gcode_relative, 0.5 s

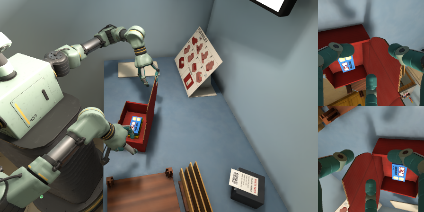R 528 4 187, 29 34 -89, -88 45 -12, 55, tips 0 -36 147, 30 18 146, -30 17 147. L 453 389 191, 42 -26 -87, 73 67 15, 56, tips 0 36 146, 31 -18 146, -31 -18 146. Base. Camera 750 -346 870, -20 64 -74, 93 36 5

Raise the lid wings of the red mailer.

T1 G91 G1 X2.5 Y11.6 Z2.9 A0.9 B-1.3 C5.6 S56.2
T2 G91 G1 X0.0 Y0.0 Z0.0 A0.0 B0.0 C0.0 S56.0
